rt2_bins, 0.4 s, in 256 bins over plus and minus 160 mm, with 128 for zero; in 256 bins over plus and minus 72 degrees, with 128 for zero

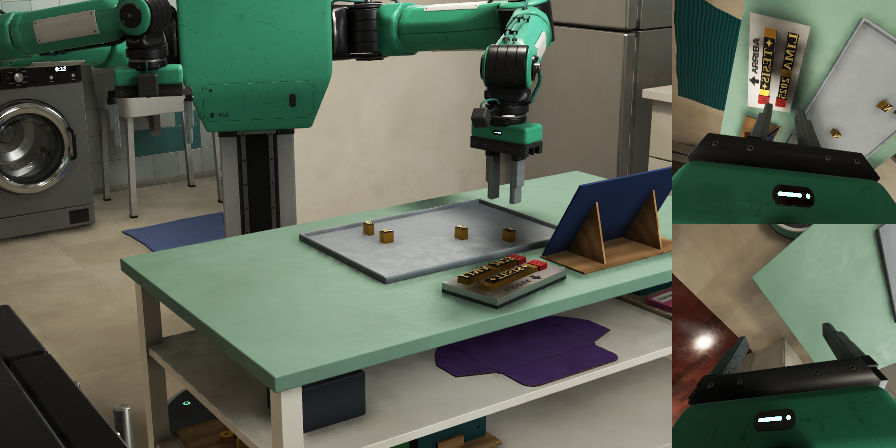R 574 -199 1100, 0 0 -100, 0 100 0, 110. L 722 375 1009, -1 0 -100, -80 -60 1, 34. Base. Camera 2295 -88 1450, -95 11 -29, 12 99 -2

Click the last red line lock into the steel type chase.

1 128 128 128 128 128 128 0 128 128 128 128 128 128 177 128 128 128
